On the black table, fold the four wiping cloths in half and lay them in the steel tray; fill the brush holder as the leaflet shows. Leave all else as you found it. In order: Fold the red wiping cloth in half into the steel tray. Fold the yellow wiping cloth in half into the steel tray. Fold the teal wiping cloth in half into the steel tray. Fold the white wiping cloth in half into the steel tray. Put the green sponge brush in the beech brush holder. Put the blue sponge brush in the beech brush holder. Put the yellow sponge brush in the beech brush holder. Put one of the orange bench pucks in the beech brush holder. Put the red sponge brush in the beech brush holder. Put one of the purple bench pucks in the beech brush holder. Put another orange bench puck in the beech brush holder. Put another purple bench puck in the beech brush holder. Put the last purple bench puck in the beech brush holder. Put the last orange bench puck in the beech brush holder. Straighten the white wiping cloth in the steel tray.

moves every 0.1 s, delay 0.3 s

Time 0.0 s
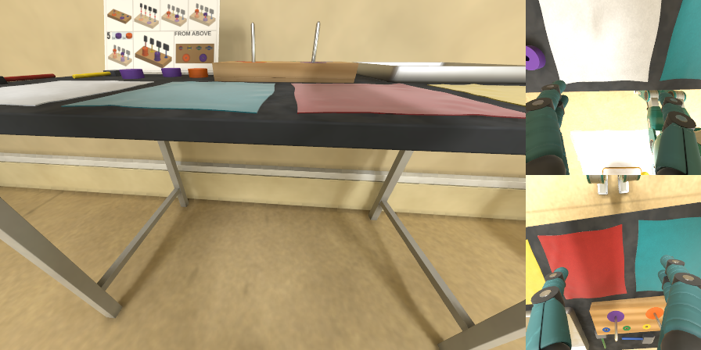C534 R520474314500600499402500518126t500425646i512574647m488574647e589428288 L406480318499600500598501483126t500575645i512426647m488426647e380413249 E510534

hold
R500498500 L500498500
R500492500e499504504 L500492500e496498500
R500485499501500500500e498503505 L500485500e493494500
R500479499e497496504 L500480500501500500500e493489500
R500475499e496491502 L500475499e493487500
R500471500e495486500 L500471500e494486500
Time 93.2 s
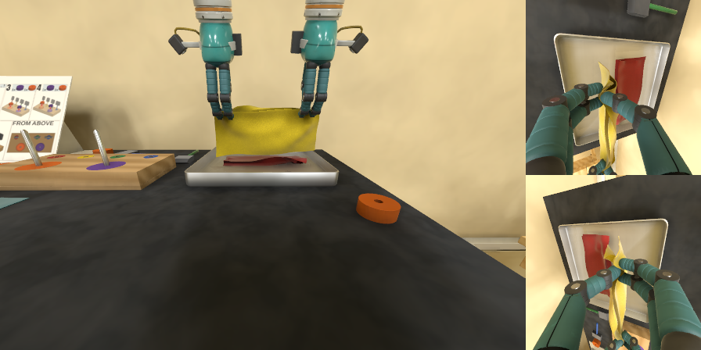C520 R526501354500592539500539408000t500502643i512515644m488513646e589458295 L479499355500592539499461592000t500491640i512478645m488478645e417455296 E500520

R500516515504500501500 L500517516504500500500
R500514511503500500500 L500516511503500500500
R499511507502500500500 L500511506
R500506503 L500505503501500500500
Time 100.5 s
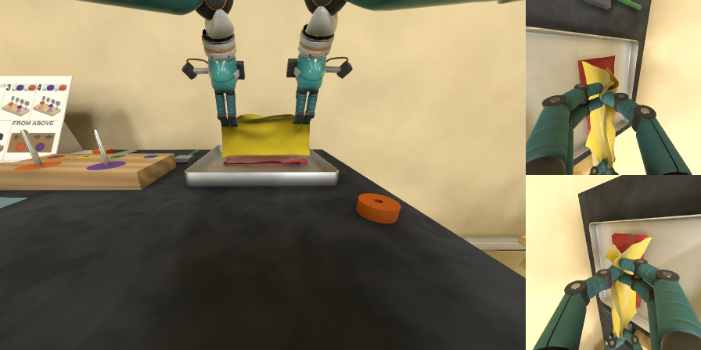C520 R526503371500578562500562422000t500502643i512515644m488513646e589463295 L479501372500579562500438579000t500491641i512478645m488479645e417460297 E500520

R500500523504500500500 L500501523503500500500e511500503
R500501523504500500500 L500502523503500500500
R500501523503500500500 L500501523504500500500
R500502523503500500500 L500502522504500500500
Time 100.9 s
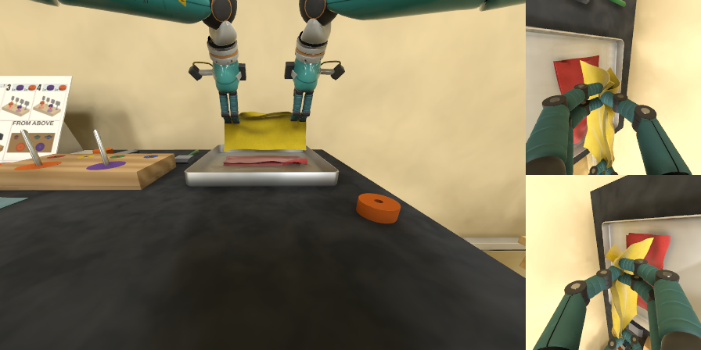C520 R526502380500576565500565424000t500502643i512515644m488513646e585463297 L479501381500576565500435576000t500491640i512478645m488479645e420461298 E500520

R499501518503500500500 L500501518
R500501513502500500500 L500501513502500500500
R500500507 L500499507
hold
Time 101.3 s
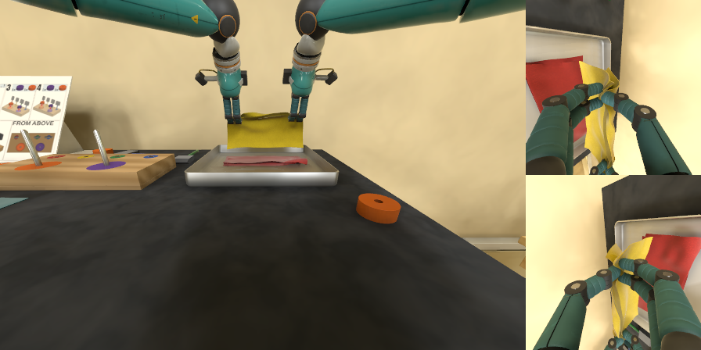C520 R526503390500573569500569427000t500502643i512515644m488513646e579465299 L479502392500573569499431573000t500491641i512478645m488479645e427462300 E500520

hold
hold
hold
hold
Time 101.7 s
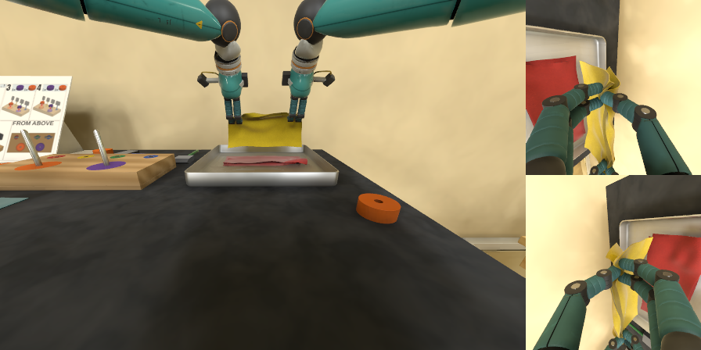C520 R526503392500572569500569428000t500502643i512515644m488513646e578465299 L479502393500572569499431572000t500491640i512478645m488479645e428463300 E500520

hold
hold
hold
hold
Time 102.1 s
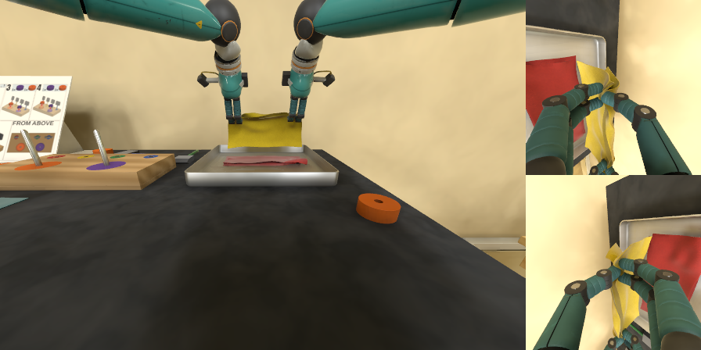C520 R526503392500572569500569428000t500502643i512515644m488513646e578465299 L479502393500572570499430572000t500491641i512478645m488479645e428463300 E500520

hold
hold
hold
hold
hold
